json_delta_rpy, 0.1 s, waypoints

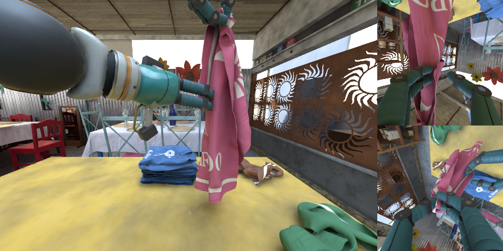R 467 -57 1257, 52 -42 -74, -10 83 -54, 0, tips 0 -12 144, 12 0 144, -12 0 146. L 489 -20 1103, 71 -68 -18, 69 72 0, 27, tips 0 23 146, 12 -22 147, -12 -22 147. Base. Head 0 10. Camera 201 0 1099, 98 0 -17, 0 -100 0

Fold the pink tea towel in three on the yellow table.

{"right": {"position": {"x": 0.1, "y": -0.2, "z": 1.0}, "rotation": {"roll": 0.3, "pitch": 0.1, "yaw": 0.1}, "thumb": {"thumb_x": 0.0, "thumb_y": 21.1, "thumb_z": -11.3}, "index": {"index_x": 0.0, "index_y": -14.6, "index_z": -8.6}, "middle": {"middle_x": 0.0, "middle_y": -18.0, "middle_z": -10.2}}, "left": {"position": {"x": 0.8, "y": -0.8, "z": 0.1}, "thumb": {"thumb_x": 0.0, "thumb_y": 0.3, "thumb_z": 0.1}, "index": {"index_x": 0.0, "index_y": 0.0, "index_z": 0.3}, "middle": {"middle_x": 0.0, "middle_y": 0.1, "middle_z": 0.1}}, "base": {"forward": -0.4, "left": 0.2, "turn_left": 0.0}, "head": {"pan": 0.0, "tilt": 0.9}}
